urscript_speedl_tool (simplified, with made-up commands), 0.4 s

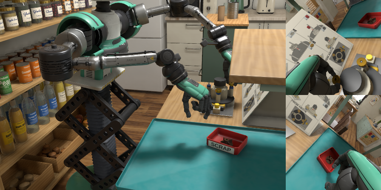R 160 455 878, 0 100 -1, 96 -1 -30, 24, tips 15 19 125, 15 75 125, 6 43 74, -10 40 66, -21 39 59. L 356 458 1168, 1 100 -1, -60 1 80, 10, tips 15 -29 124, 15 -63 125, 7 -45 63, -10 -43 56, -22 -42 50. Base. Camera 558, -2 39 92, 100 5 0

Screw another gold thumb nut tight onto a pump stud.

right: speedl(in_tool([0.000, 0.000, 0.000, 0.00, 0.00, 0.00]), a=5)
right: rq_move(190)
right: set_thumb([0.000, 0.000, 0.000])
right: set_index([0.000, 0.000, 0.000])
right: set_middle([0.000, 0.000, 0.000])
right: set_ring([0.000, 0.000, 0.000])
right: set_little([0.000, 0.000, 0.000])
left: speedl(in_tool([-0.002, 0.002, 0.005, -0.02, -0.01, 1.46]), a=5)
left: rq_move(255)
left: set_thumb([0.000, 0.000, 0.000])
left: set_index([0.000, 0.000, 0.000])
left: set_middle([0.000, 0.000, 0.000])
left: set_ring([0.000, 0.000, 0.000])
left: set_little([0.000, 0.000, 0.000])
set_base([0.000, 0.000, 0.000])
